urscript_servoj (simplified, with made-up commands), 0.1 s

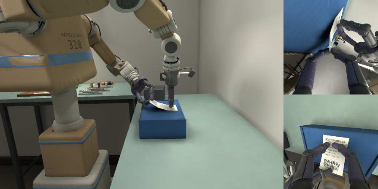R joints 102 -4 -122 72 -44 23 -96, 434 4 92, 0 29 -96, 0 -96 -29, 4, tips 0 -10 146, 0 11 147. L joints 24 38 -63 120 -12 -24 -106, 353 4 109, 45 -82 -35, 62 0 79, 0, tips 0 6 146, 0 -7 146. Torso joints 557. Base. Camera 382 -760 320, -8 97 -24, 100 7 -5
right: servoj([1.7724, -0.0613, -2.1263, 1.2579, -0.7682, 0.3961, -1.6774])
right: rq_move(246)
right: set_thumb([0.000, -0.010, 0.146])
right: set_index([0.000, 0.011, 0.147])
left: servoj([0.4189, 0.6651, -1.0936, 2.1005, -0.2105, -0.4110, -1.8539])
left: rq_move(255)
left: set_thumb([0.000, 0.006, 0.146])
left: set_index([0.000, -0.007, 0.146])
set_torso([0.557])
set_base([0.000, 0.000, 0.0000])

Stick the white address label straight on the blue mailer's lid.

right: servoj([1.7433, -0.0693, -2.1396, 1.2367, -0.7544, 0.3817, -1.6856])
right: rq_move(247)
right: set_thumb([0.000, -0.011, 0.146])
right: set_index([0.000, 0.010, 0.146])
left: servoj([0.4224, 0.6677, -1.0927, 2.0982, -0.2162, -0.4033, -1.8492])
left: set_thumb([0.000, -0.002, 0.142])
left: set_index([0.000, 0.006, 0.140])
set_base([0.000, 0.000, 0.0001])
